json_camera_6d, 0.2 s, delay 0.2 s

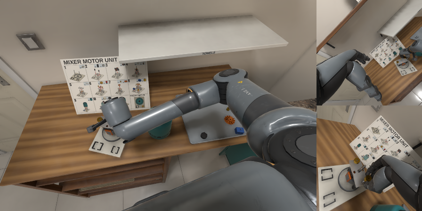R -189 62 630, 0 59 81, -48 -71 52, 16, tips 16 30 123, 25 63 125, 6 63 124, -14 43 57. L -423 -48 165, -1 60 80, -1 80 -60, 96, tips 17 13 122, 29 -106 123, 6 -107 125, -18 -107 121. Base. Head -20 54. Camera 1591, 0 -59 -80
{"right": {"position": [-0.189, 0.062, 0.630], "rotation": [-0.878, 0.387, -0.281, -0.478, -0.708, 0.519], "gripper": 0.016, "thumb": [0.016, 0.030, 0.123], "index": [0.025, 0.063, 0.125], "middle": [0.006, 0.063, 0.124], "ring": [-0.014, 0.043, 0.057]}, "left": {"position": [-0.423, -0.048, 0.165], "rotation": [1.000, 0.012, 0.001, -0.009, 0.804, -0.595], "gripper": 0.096, "thumb": [0.017, 0.013, 0.122], "index": [0.029, -0.106, 0.123], "middle": [0.006, -0.107, 0.125], "ring": [-0.018, -0.107, 0.121]}, "base": [0.000, 0.000, 0.000], "head": [-0.343, 0.935]}

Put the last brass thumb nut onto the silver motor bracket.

{"right": {"position": [-0.189, 0.070, 0.636], "rotation": [-0.874, 0.399, -0.278, -0.486, -0.702, 0.520], "gripper": 0.001, "thumb": [0.018, 0.047, 0.118], "index": [0.024, 0.052, 0.122], "middle": [0.006, 0.054, 0.120], "ring": [-0.013, 0.043, 0.057]}, "left": {"position": [-0.423, -0.048, 0.165], "rotation": [1.000, 0.012, 0.001, -0.009, 0.804, -0.595], "gripper": 0.096, "thumb": [0.017, 0.013, 0.122], "index": [0.029, -0.106, 0.123], "middle": [0.006, -0.107, 0.125], "ring": [-0.018, -0.107, 0.121]}, "base": [0.000, 0.000, 0.000], "head": [-0.343, 0.935]}
